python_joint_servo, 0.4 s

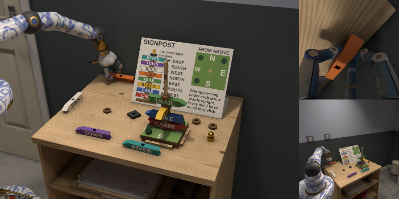R joints -51 79 -21 42 27 44 -39, 580 491 786, 23 22 -95, 28 92 28, 16, tips 0 -23 146, 6 11 141, -5 11 141. Torso joints 558. Base. Camera 868 -1236 1666, -5 86 -51, 100 5 -2
arm.servo_j([-0.881, 1.377, -0.359, 0.737, 0.470, 0.760, -0.685])
arm.gripper.move(0.016)
arm.move_thumb(0.000, -0.023, 0.146)
arm.move_index(0.006, 0.011, 0.141)
arm.move_middle(-0.005, 0.011, 0.141)
torso.move(0.558)
base.move(0.000, 0.000, 0.000)

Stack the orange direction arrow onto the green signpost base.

arm.servo_j([-0.894, 1.098, -0.366, 1.135, 0.530, 0.669, -0.856])
arm.gripper.move(0.001)
arm.move_thumb(0.000, 0.003, 0.133)
arm.move_index(-0.009, -0.005, 0.128)
arm.move_middle(0.010, -0.005, 0.128)
torso.move(0.559)
